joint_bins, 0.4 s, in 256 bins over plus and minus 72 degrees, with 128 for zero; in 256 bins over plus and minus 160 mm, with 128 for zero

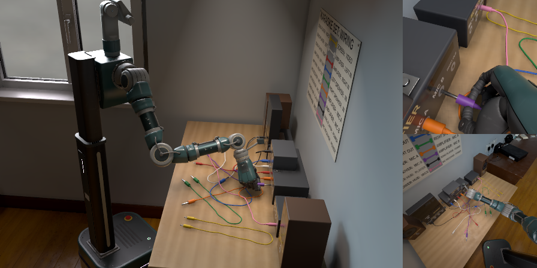R joints -8 37 34 88 5 -83 119, 348 -667 805, 50 -21 -84, -69 -68 -24, 3, tips 19 34 106, 19 58 108, 6 45 62, -10 43 55, -22 42 51. Torso joints 709. Base. Camera -750 -1524 1767, 59 66 -46, 76 -65 2

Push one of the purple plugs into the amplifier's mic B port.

129 129 128 127 128 128 127 0 128 128 128 128 128 128 128 128 128 128 128 128 128 128 128 128 128 128 128
